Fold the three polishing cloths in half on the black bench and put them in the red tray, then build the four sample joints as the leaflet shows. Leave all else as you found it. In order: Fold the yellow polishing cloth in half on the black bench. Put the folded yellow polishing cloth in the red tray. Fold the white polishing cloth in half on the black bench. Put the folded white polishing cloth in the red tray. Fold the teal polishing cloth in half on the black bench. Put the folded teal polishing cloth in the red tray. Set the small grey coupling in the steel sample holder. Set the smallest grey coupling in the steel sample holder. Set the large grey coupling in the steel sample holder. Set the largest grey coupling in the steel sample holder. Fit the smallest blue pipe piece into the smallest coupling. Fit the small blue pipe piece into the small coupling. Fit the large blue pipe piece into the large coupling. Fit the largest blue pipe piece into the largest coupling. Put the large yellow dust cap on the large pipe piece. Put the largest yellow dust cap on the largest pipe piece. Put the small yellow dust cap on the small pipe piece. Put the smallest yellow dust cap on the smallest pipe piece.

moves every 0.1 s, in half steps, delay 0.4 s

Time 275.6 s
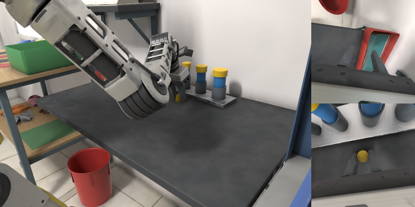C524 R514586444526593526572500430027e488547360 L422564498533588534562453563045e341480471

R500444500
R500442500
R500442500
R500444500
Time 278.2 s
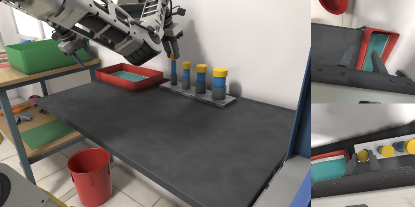C524 R512556477526593526572500430027e486528395 L422564498533588534562453563045e341480471

R500512498
R500512498
R500512500
R500510500
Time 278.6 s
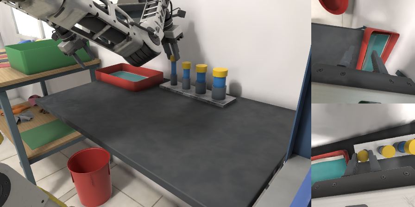C524 R512558477526593526572500430027e486529395 L422564498533588534562453563045e341480471

R500510500
R500510500
R500514498
R498514498498500502500
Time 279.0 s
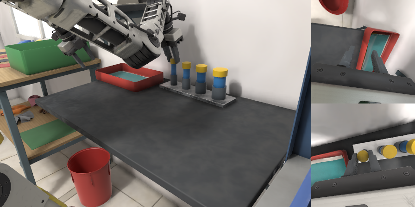C524 R512561477526593526572500430027e486530394 L422564498533588534562453563045e341480471

R497518496
R497524496
R497526494
hold
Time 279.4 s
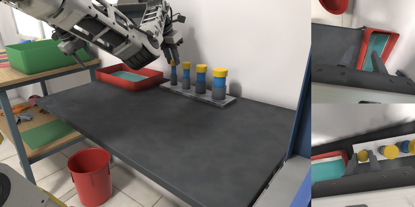C524 R512562477526593527572500430027e485531394 L422564498533588534562453563045e341480471

hold
R499520496
R500514498
R500508500496500503500
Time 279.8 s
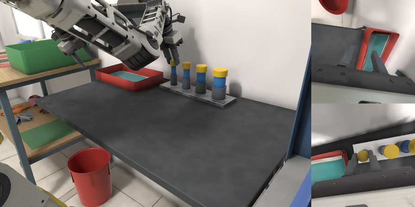C524 R511562477527592528572500430027e485531393 L422564498533588534562453563045e341480471

R500502500498500500514
hold
hold
hold
R500498500
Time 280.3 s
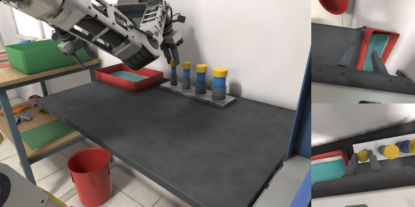C524 R512562477526593527572500430027e485531394 L422564498533588534562453563045e341480471

hold
hold
hold
R500486498
R500472498
